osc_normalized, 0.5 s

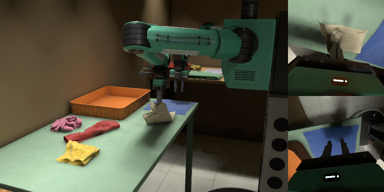R 429 -235 85, 0 0 -100, -100 1 0, 30. L 436 127 102, 1 8 -100, 9 -99 -7, 2. Base. Camera 19 1396 489, 35 -90 -26, -93 -36 -1

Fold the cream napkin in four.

[0.000, -0.004, -0.001, 0.000, 0.000, 0.000, 0.46, 0.007, -0.176, 0.038, 0.094, -0.003, 0.001, 0.94, 0.000, 0.000, 0.000]
